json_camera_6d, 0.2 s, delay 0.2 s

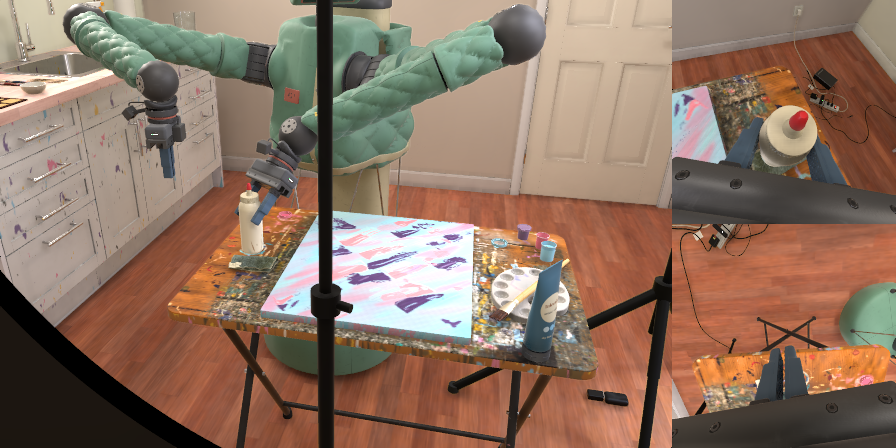R -387 -121 1354, -1 90 43, 7 -43 90, 5. L -190 -20 1274, -51 85 -15, -70 -31 65, 49. Camera 667, 0 -90 -43
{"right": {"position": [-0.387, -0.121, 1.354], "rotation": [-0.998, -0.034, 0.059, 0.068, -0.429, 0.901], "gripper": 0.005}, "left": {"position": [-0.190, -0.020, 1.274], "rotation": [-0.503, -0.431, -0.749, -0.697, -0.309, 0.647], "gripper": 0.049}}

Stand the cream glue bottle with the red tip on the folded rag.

{"right": {"position": [-0.386, -0.121, 1.354], "rotation": [-0.998, -0.034, 0.059, 0.068, -0.428, 0.901], "gripper": 0.007}, "left": {"position": [-0.215, -0.017, 1.288], "rotation": [-0.504, -0.430, -0.749, -0.698, -0.309, 0.646], "gripper": 0.043}}
